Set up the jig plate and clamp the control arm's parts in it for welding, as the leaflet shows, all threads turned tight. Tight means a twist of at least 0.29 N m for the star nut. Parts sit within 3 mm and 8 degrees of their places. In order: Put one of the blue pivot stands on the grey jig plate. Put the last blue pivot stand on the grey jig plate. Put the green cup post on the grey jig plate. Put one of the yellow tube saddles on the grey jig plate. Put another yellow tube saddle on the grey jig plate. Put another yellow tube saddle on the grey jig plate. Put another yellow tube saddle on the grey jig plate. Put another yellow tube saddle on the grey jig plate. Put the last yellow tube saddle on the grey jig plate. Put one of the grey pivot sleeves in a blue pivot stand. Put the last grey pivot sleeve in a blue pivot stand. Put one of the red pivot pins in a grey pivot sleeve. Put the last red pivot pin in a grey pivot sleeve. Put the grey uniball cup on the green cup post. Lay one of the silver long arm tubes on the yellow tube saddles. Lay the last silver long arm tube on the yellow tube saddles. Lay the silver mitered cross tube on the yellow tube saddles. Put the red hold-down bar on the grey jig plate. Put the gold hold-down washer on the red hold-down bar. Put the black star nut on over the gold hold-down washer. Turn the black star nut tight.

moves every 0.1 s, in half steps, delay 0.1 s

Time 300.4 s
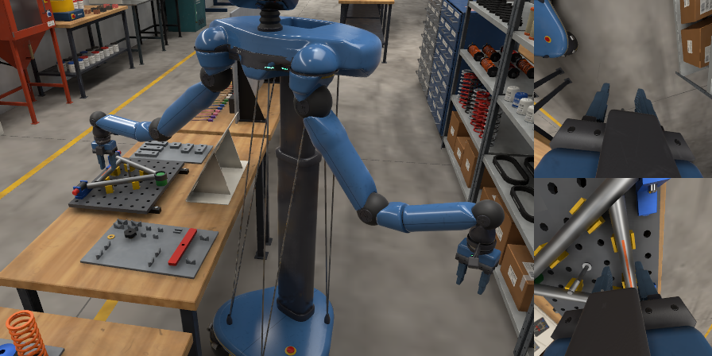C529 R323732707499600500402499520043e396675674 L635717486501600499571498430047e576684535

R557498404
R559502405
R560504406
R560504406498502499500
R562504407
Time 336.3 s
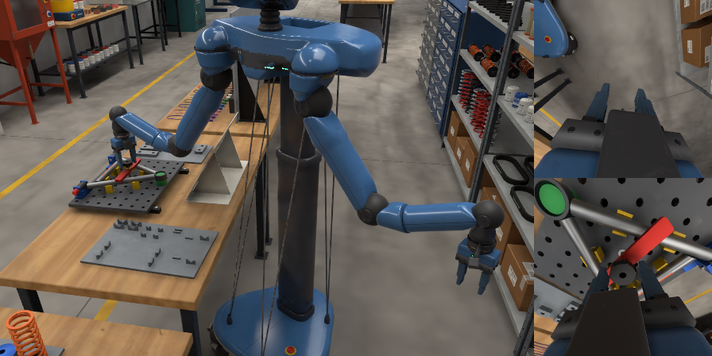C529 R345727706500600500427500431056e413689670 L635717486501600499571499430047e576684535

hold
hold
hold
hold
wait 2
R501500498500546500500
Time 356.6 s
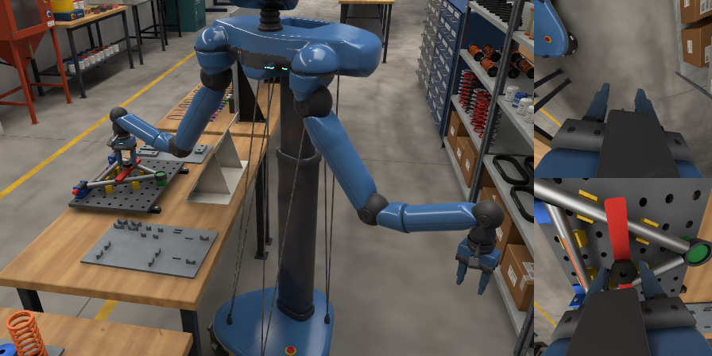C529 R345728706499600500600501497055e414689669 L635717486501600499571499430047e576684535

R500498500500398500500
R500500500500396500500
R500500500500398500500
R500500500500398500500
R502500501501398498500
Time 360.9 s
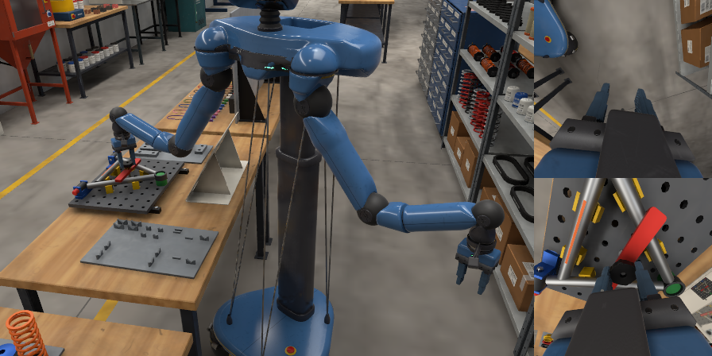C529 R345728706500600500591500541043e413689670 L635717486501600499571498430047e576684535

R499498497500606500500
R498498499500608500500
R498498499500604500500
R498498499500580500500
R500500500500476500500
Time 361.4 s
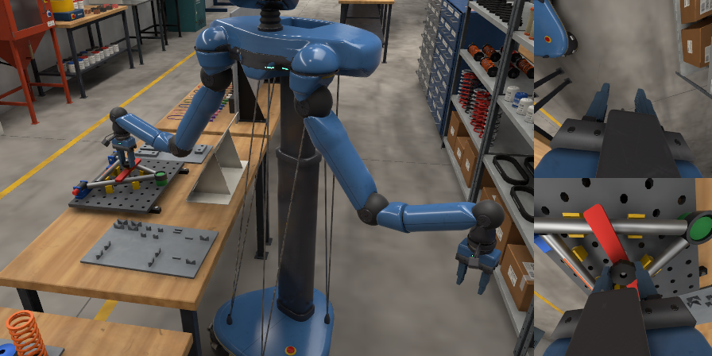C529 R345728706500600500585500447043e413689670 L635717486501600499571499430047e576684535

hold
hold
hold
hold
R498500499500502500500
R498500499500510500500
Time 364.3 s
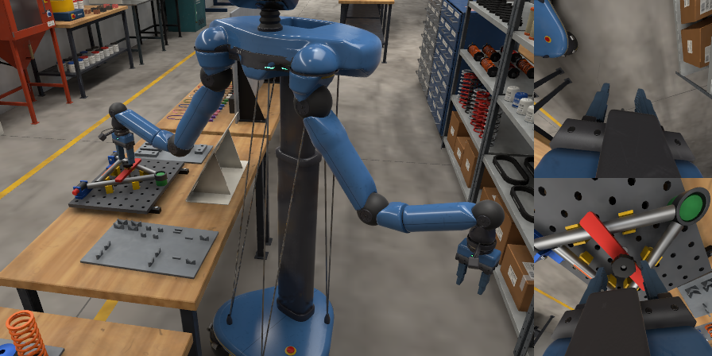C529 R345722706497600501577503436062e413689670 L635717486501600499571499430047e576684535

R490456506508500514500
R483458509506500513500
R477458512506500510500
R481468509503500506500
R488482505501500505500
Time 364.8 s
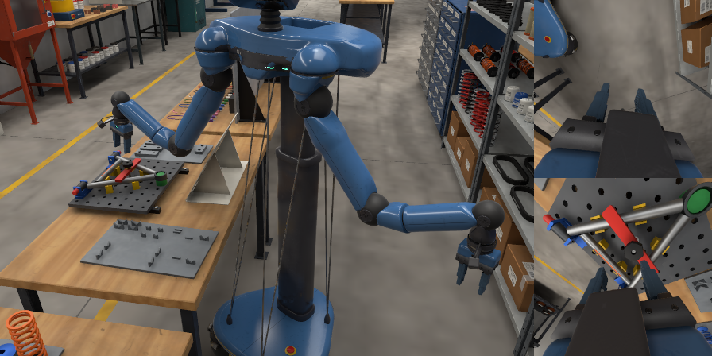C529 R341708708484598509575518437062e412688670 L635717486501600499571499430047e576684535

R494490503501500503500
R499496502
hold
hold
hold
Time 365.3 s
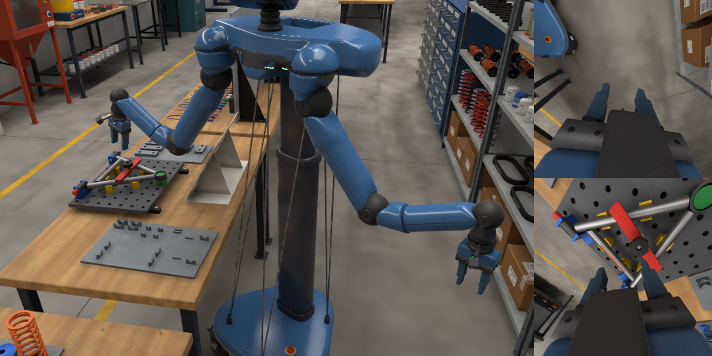C529 R339706709482598509575520437062e411687671 L635717486501600499571499430047e576684535

hold
hold
hold
hold
hold
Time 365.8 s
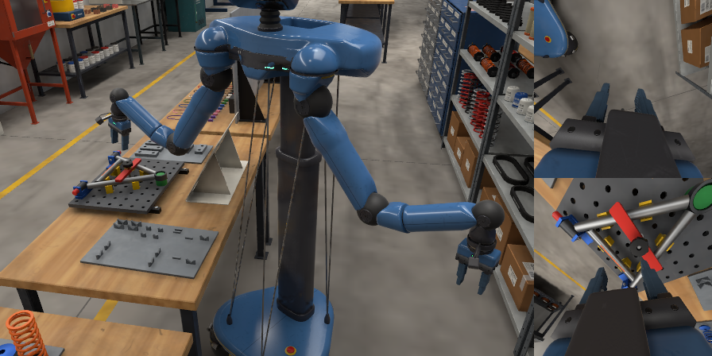C529 R339706709482598509575520437062e411687671 L635717486501600499571499430047e576684535

done
